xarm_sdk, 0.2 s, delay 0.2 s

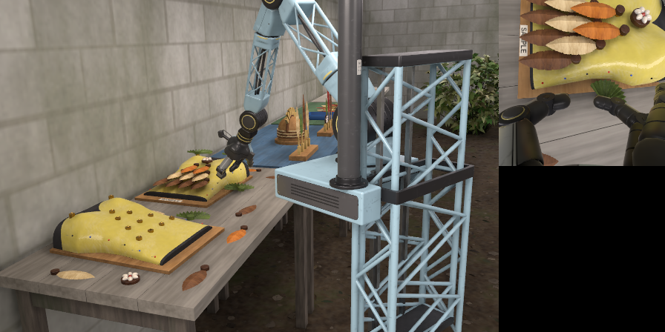R 743 -2 899, 55 9 -83, 34 -93 12, 37, tips 0 -31 158, 30 124 157, 0 30 160, -30 124 157. Base. Camera -791 1042 1399, 77 -58 -25, -61 -79 -4
arm.set_servo_cartesian([742.9, -2.1, 898.6, 171.6, -33.1, 24.4])
arm.set_gripper_position(209)
arm.move_thumb(0.0, -31.1, 157.9)
arm.move_index(30.3, 124.2, 157.1)
arm.move_middle(0.0, 29.7, 160.0)
arm.move_ring(-30.3, 124.2, 157.2)
base.move(0.0, 0.0, 0.0)

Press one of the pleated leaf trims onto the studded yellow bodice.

arm.set_servo_cartesian([750.3, -55.0, 878.4, 174.1, -34.0, 6.7])
arm.set_gripper_position(225)
arm.move_thumb(0.0, -32.2, 158.5)
arm.move_index(30.3, 124.5, 156.9)
arm.move_middle(0.0, 31.0, 159.9)
arm.move_ring(-30.3, 124.5, 156.9)
base.move(-0.1, 0.0, 0.0)
